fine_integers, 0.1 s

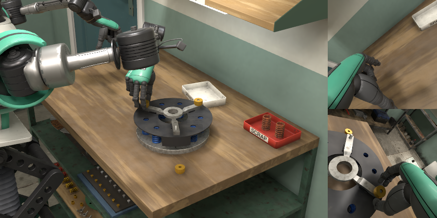R 426 -178 94, -2 -1 -100, -82 -58 2, 36, tips 15 22 124, 23 72 125, 6 72 125, -10 40 66, -22 39 59. L 485 155 146, 0 -1 -100, -100 0 0, 72, tips 16 13 123, 15 -106 124, 6 -43 74, -10 -40 66, -22 -39 59. Base. Camera -248 -1308 796, 48 73 -48, 83 -55 0
42560,-17824,9378,27750,-14398,-169,3551,1506,2158,12409,2336,7212,12532,646,7206,12504,-981,4041,6560,-2154,3936,5934,48535,15458,14607,22219,-22185,92,7208,1565,1258,12258,1531,-10551,12377,618,-4349,7424,-959,-4031,6642,-2169,-3937,5925,0,0,0

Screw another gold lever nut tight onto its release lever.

42531,-17739,9402,27729,-14427,-113,3175,1506,2408,12409,2336,6862,12532,646,6856,12504,-983,4043,6575,-2126,3899,5851,48513,15489,14630,22219,-22184,99,7215,1564,1250,12260,1566,-10586,12355,619,-4350,7435,-964,-4062,6608,-2153,-3938,5869,-8,0,1
